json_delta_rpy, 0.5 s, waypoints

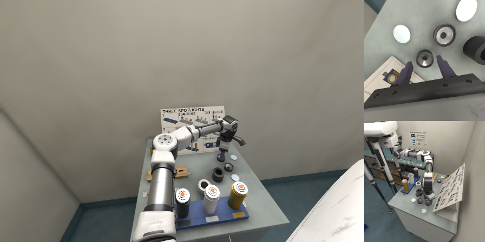R 590 -515 937, 0 0 -100, -62 78 0, 61. Base. Camera 248 -44 1488, 75 -42 -51, -49 -87 0

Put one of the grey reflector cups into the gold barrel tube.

{"arm": {"position": {"x": 0.7, "y": 1.1, "z": -21.9}}}
